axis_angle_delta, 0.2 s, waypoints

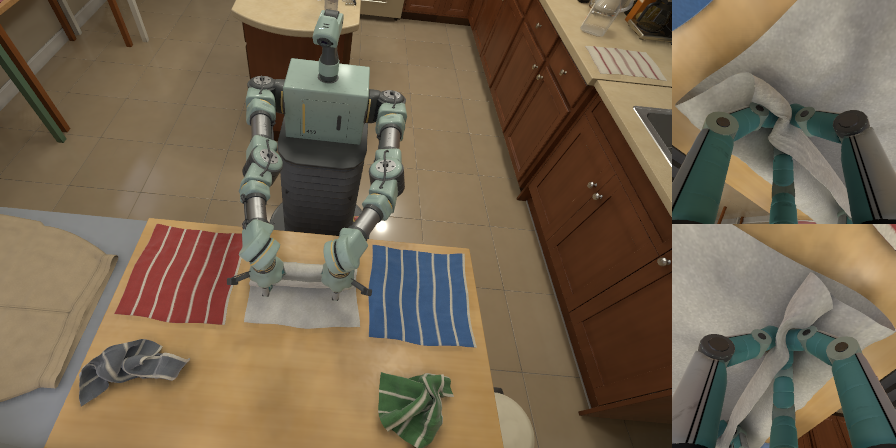R 648 -97 893, -13 0 -99, -99 -1 13, 0, tips 0 -11 146, 5 3 143, -5 2 143. L 637 94 888, -13 0 -99, 99 0 -13, 0, tips 0 9 144, 5 -3 142, -5 -4 142. Base. Camera 1097 61 1848, -58 1 -82, -8 99 7

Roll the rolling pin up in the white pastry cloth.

right position: 0.0 0.0 0.0; gripper: 2.0; thumb: 0.0 2.0 -1.3; index: -2.1 -1.2 -1.7; middle: 2.2 -1.2 -1.8
left position: 0.0 0.0 0.0; gripper: 1.3; thumb: 0.0 -1.7 -1.1; index: -1.8 1.1 -1.4; middle: 1.8 1.1 -1.4
base: 0.0 0.0 0.0
